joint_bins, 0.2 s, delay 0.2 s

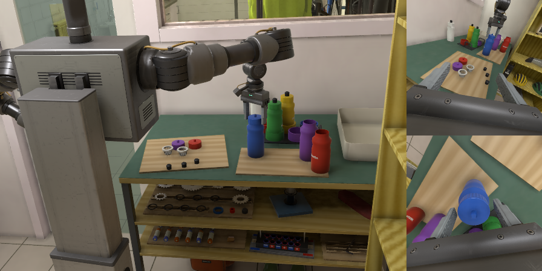R joints 92 48 -106 85 -76 3 158, 545 -419 172, 0 0 -100, 51 86 0, 75. L joints 51 57 -117 132 35 -8 -143, 379 113 201, 50 -85 -18, -86 -51 -1, 95. Torso joints 927. Base. Camera -1026 -658 830, 87 26 -41, 25 -97 -7

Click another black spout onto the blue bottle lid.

144 128 116 135 128 137 133 175 128 128 128 128 128 128 128 221 128 128 128 128
